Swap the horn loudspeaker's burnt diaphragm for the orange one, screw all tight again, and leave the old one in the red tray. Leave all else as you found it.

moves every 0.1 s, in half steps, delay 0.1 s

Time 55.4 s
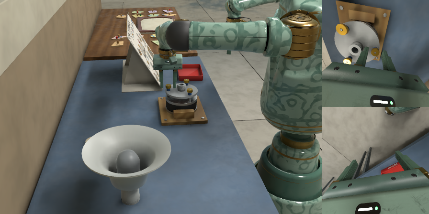C529 R583643658500600500464500407110e654571662 L504646558500600500403500526039e511575487

L499498498500624500500
L500500500500624500500e501520497
L502502499501624502500
L502500499501624502500
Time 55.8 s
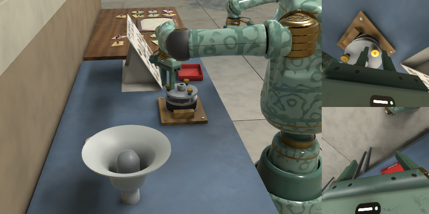C529 R583643658500600500464500407110e654571662 L503646557500600500460500591039e511580486

L502498499500624500500
L500498500500624500500
L500500500501624502500
L499500498503624501500
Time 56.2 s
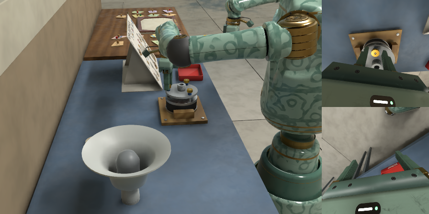C529 R583643658500600500464500407110e654571662 L504646557500600499546501589039e512585485

L499500498502624499500
L500500500500624500500
L502500499501624502462
L502500499501594502500
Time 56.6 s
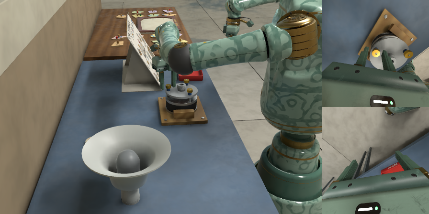C529 R583643658500600500464500407110e654571662 L503646558500600500598500519039e513591485

L502500499500544500500
L497500499500510500500
hold
L497500499500468500500
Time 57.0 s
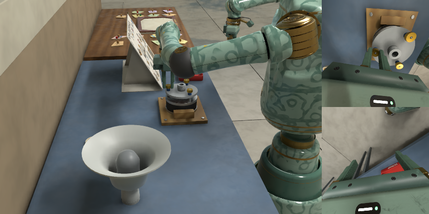C529 R584643658500600500464500407110e654571662 L504646557500600500599500488020e514592485

L497498499500420500500
L497498499500386500500
L497498499500374500500
L497498499500372500500e494466500
